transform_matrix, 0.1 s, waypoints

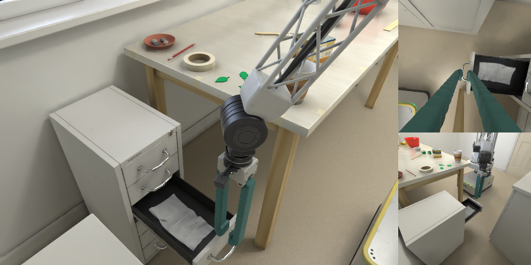R 654 569 464, 1 1 -100, 100 0 1, 20. Camera 393 982 1248, 52 -57 -64, -75 -67 -1
matrix: -0.002 1.000 0.013 0.654 1.000 0.002 0.006 0.569 0.006 0.013 -1.000 0.464; gripper: 0.020

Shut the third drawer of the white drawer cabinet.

matrix: -0.001 1.000 0.003 0.637 1.000 0.001 0.000 0.567 0.000 0.003 -1.000 0.464
